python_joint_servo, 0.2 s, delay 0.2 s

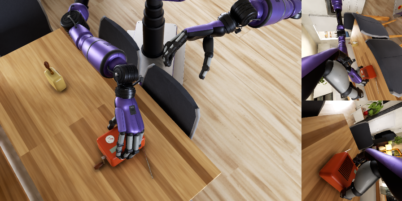R joints 97 4 -75 55 45 -69 0, 1096 -46 98, 31 -44 -84, 75 66 -7, 136, tips 27 1 218, 37 163 220, 7 164 219, -22 161 213, -48 160 190. L joints 107 59 -72 109 111 -51 -77, 816 228 338, 75 -25 -61, 33 95 1, 138, tips 26 1 218, 37 -163 219, 7 -164 219, -22 -164 212, -48 -167 187. Torso joints 247. Camera 1614 158 1330, -52 -6 -85, -12 99 0
right.servo_j([1.687, 0.064, -1.305, 0.951, 0.781, -1.196, -0.007])
right.gripper.move(0.136)
right.move_thumb(0.027, 0.001, 0.218)
right.move_index(0.037, 0.163, 0.220)
right.move_middle(0.007, 0.164, 0.219)
right.move_ring(-0.022, 0.161, 0.213)
right.move_little(-0.048, 0.160, 0.190)
left.servo_j([1.859, 1.023, -1.251, 1.911, 1.934, -0.884, -1.339])
left.gripper.move(0.138)
left.move_thumb(0.026, 0.001, 0.218)
left.move_index(0.037, -0.163, 0.219)
left.move_middle(0.007, -0.164, 0.219)
left.move_ring(-0.022, -0.164, 0.212)
left.move_little(-0.048, -0.167, 0.187)
torso.move(0.247)

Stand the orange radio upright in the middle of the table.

right.servo_j([1.707, 0.059, -1.291, 0.946, 0.791, -1.215, -0.019])
right.gripper.move(0.121)
right.move_thumb(0.027, 0.026, 0.219)
right.move_index(0.037, 0.151, 0.221)
right.move_middle(0.007, 0.156, 0.219)
right.move_ring(-0.022, 0.158, 0.213)
right.move_little(-0.048, 0.163, 0.189)
left.servo_j([1.860, 1.025, -1.251, 1.914, 1.933, -0.884, -1.336])
left.move_thumb(0.027, 0.000, 0.218)
left.move_index(0.037, -0.164, 0.219)
left.move_ring(-0.022, -0.165, 0.212)
